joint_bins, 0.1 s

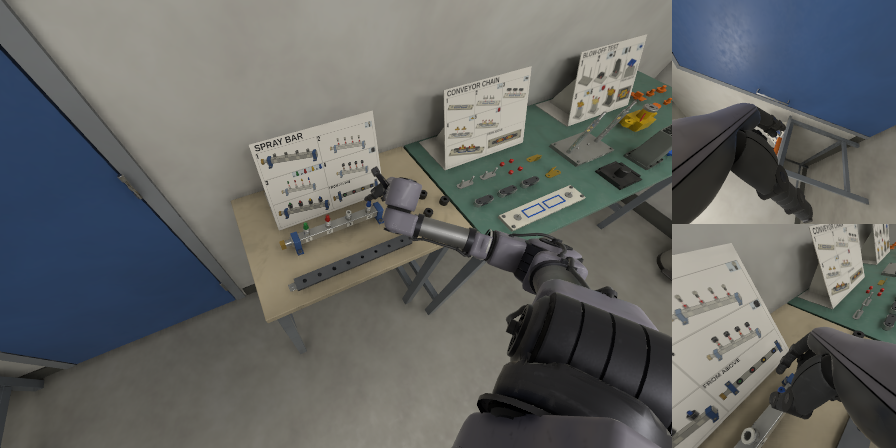R joints -16 52 107 11 -68 131, 450 -572 987, 59 13 -80, -5 -98 -19, 14, tips 15 26 124, 22 67 126, 5 44 74, -11 40 66, -27 38 59. L joints -10 24 110 154 41 -161, 503 376 929, 42 55 -72, -89 9 -45, 96, tips 15 12 123, 26 -105 124, 5 -106 125, -16 -106 122, -40 -102 103. Torso joints 554. Base. Head -53 56. Camera 203 -57 1655, 34 -44 -83, -80 -60 0

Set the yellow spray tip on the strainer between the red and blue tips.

128 127 128 128 128 128 38 128 128 128 128 128 128 128 128 128 128 128 128 128 128 128 128 128 128 128 128 128 255 128 128 128 128 128 128 128 128 128 128 128 128 128 128 128 128 128 128 127 128 128
